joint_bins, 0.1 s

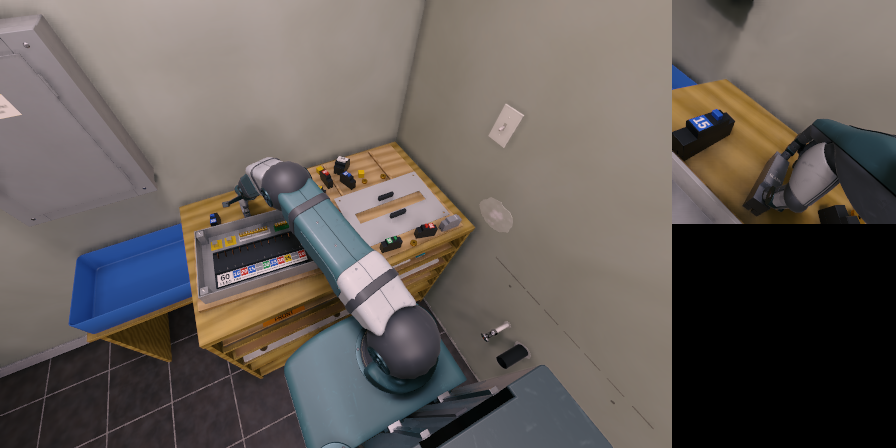R joints -13 71 64 7 14, 767 190 60, 0 15 -99, 100 3 0, 27, tips 14 18 124, 15 76 125, 7 43 74. Torso joints 748. Base. Head -24 54. Camera 7 143 870, 54 -24 -81, -41 -91 0

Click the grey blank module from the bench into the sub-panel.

128 128 128 128 128 30 128 130 128 128 126 128 128 128 128 128 128 128 128 128 128
